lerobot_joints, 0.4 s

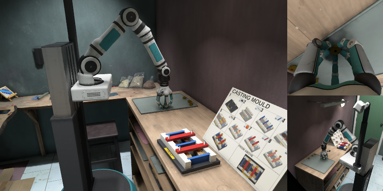R joints -16 38 114 0 28 -87, 518 136 23, 1 0 -100, -22 97 0, 30, tips 0 -23 147, 22 -7 147, 13 19 147, -13 19 147, -22 -7 147. Torso joints 713. Base. Camera 295 -1234 584, 6 94 -33, 100 -7 -3
{"j1.pos": -16.3, "j2.pos": 38.3, "j3.pos": 113.7, "j4.pos": 0.4, "j5.pos": 27.6, "j6.pos": -87.0, "grip.pos": 19, "thumb_x.pos": 0.0, "thumb_y.pos": -22.7, "thumb_z.pos": 146.6, "index_x.pos": 22.3, "index_y.pos": -7.4, "index_z.pos": 146.5, "middle_x.pos": 13.4, "middle_y.pos": 18.7, "middle_z.pos": 146.7, "ring_x.pos": -13.5, "ring_y.pos": 18.7, "ring_z.pos": 146.7, "little_x.pos": -22.2, "little_y.pos": -7.0, "little_z.pos": 146.6, "t1.pos": 713.3, "forward.pos": 0.0, "left.pos": 0.0, "turn_left.pos": 0.0}

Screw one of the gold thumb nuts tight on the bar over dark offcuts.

{"j1.pos": -16.3, "j2.pos": 38.3, "j3.pos": 113.6, "j4.pos": 0.4, "j5.pos": 27.6, "j6.pos": -87.0, "grip.pos": 7, "thumb_x.pos": 0.0, "thumb_y.pos": -18.1, "thumb_z.pos": 145.3, "index_x.pos": 16.9, "index_y.pos": -5.8, "index_z.pos": 145.2, "middle_x.pos": 10.6, "middle_y.pos": 14.1, "middle_z.pos": 145.5, "ring_x.pos": -10.3, "ring_y.pos": 14.1, "ring_z.pos": 145.2, "little_x.pos": -17.0, "little_y.pos": -5.6, "little_z.pos": 145.0, "t1.pos": 713.3, "forward.pos": 0.1, "left.pos": 0.0, "turn_left.pos": 0.0}
